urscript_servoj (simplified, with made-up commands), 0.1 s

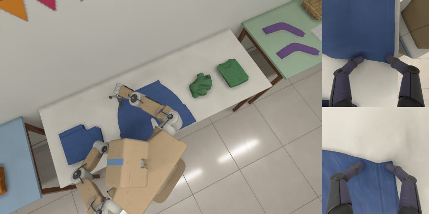R joints 70 8 -112 15 -49 24 153, 542 -275 16, 18 18 -97, 72 -69 0, 53, tips 0 -37 146, 0 33 145. L joints 62 2 -98 82 -65 -17 135, 267 2 16, -13 -23 -97, -88 48 0, 53, tips 0 34 146, 0 -36 146. Torso joints 568. Base. Camera -96 -38 1512, 21 -25 -94, -81 -58 -2
right: servoj([1.2220, 0.1456, -1.9524, 0.2665, -0.8494, 0.4152, 2.6788])
right: rq_move(147)
right: set_thumb([0.000, -0.037, 0.146])
right: set_index([0.000, 0.033, 0.145])
left: servoj([1.0835, 0.0387, -1.7050, 1.4254, -1.1355, -0.2900, 2.3583])
left: rq_move(147)
left: set_thumb([0.000, 0.034, 0.146])
left: set_index([0.000, -0.036, 0.146])
set_torso([0.568])
set_base([0.000, 0.000, 0.0000])

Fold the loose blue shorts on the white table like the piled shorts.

right: servoj([1.2175, 0.1479, -1.9498, 0.2670, -0.8496, 0.4143, 2.6770])
right: rq_move(140)
right: set_thumb([0.000, -0.035, 0.146])
right: set_index([0.000, 0.032, 0.146])
left: servoj([1.0788, 0.0397, -1.7096, 1.4244, -1.1297, -0.2956, 2.3537])
left: rq_move(121)
left: set_thumb([0.000, 0.041, 0.146])
left: set_index([0.000, -0.041, 0.147])
